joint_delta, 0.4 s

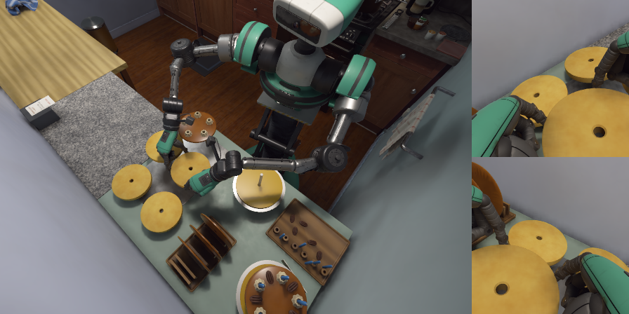R joints 57 71 -53 111 64 -55 53, 540 -257 120, 5 33 -94, 99 -12 2, 60, tips 8 -5 124, 14 96 126, 6 44 73, -10 40 65, -21 39 58. L joints 75 10 -68 72 61 -58 38, 575 -138 121, -15 -33 -93, -90 44 -2, 56, tips 9 1 124, 14 -96 126, 7 -44 73, -10 -40 65, -21 -39 59. Torso joints 277. Base. Camera 790 142 887, -44 -24 -87, -50 87 1

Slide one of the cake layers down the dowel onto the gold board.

R568450485594421365683497t507502501i500500500m500500500r500501499l501500500 L511582548578587445415499t505499501i501500500m500500500r500500500l500500501 B500500500
